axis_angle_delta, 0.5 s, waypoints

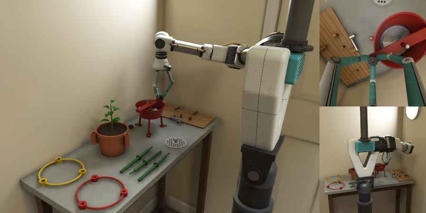R 619 -421 977, 0 0 -100, 85 52 0, 21, tips 0 -16 198, 15 9 199, -15 8 199. Base. Camera -114 751 1488, 49 -78 -38, -84 -54 2

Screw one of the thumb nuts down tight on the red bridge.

position: -0.1 0.0 0.1; rotation: 0.00 0.00 -1.00 74.8; gripper: 0.6; thumb: 0.0 1.6 -0.5; index: -2.4 -1.2 -1.0; middle: 2.4 -1.3 -1.0
base: 0.0 0.0 0.0
